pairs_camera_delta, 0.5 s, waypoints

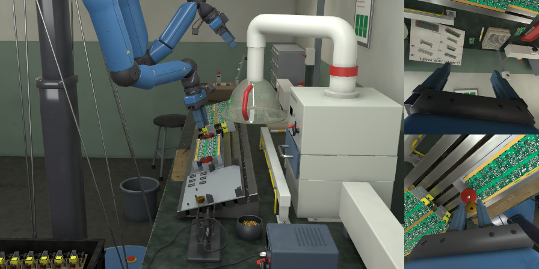R 2 -43 1857, 26 93 26, -45 35 -82, 26. L 122 -380 1952, 64 68 34, -2 -43 90, 94. Base. Camera 608, 0 -96 -28

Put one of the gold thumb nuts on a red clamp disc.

R: position x=+4 y=+9 z=+11 rotation rx=-0.6 ry=-2.3 rz=-0.5 grip=-26 | L: position x=+0 y=+0 z=-1 | base forward=+0 left=+0 turn_left=+0.0
